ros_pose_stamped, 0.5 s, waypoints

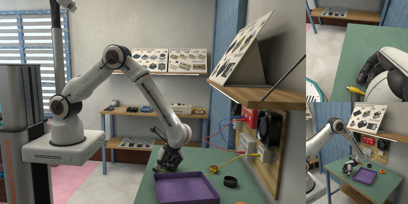R 500 48 781, -47 -1 -88, 26 95 -15, 11, tips 24 43 155, 25 90 156, 8 62 105, -14 57 94, -30 55 85. Base. Camera 606 -910 1297, -13 98 -18, 99 14 1
pose: {position: {x: 0.4999, y: 0.0475, z: 0.7811}, orientation: {x: -0.144, y: -0.960, z: 0.043, w: 0.238}}
gripper: {position: 0.0114}
thumb: {thumb_x: 0.0241, thumb_y: 0.0430, thumb_z: 0.1546}
index: {index_x: 0.0253, index_y: 0.0898, index_z: 0.1557}
middle: {middle_x: 0.0085, middle_y: 0.0618, middle_z: 0.1054}
ring: {ring_x: -0.0139, ring_y: 0.0573, ring_z: 0.0936}
little: {little_x: -0.0301, little_y: 0.0555, little_z: 0.0848}
base: {forward: 0.0000, left: 0.0000, turn_left: 0.000}

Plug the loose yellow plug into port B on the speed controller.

pose: {position: {x: 0.4995, y: 0.0458, z: 0.7805}, orientation: {x: -0.145, y: -0.959, z: 0.045, w: 0.238}}
gripper: {position: 0.0022}
thumb: {thumb_x: 0.0242, thumb_y: 0.0488, thumb_z: 0.1546}
index: {index_x: 0.0254, index_y: 0.0833, index_z: 0.1564}
middle: {middle_x: 0.0084, middle_y: 0.0620, middle_z: 0.1057}
ring: {ring_x: -0.0141, ring_y: 0.0579, ring_z: 0.0930}
little: {little_x: -0.0299, little_y: 0.0550, little_z: 0.0842}
base: {forward: 0.0001, left: 0.0000, turn_left: 0.000}
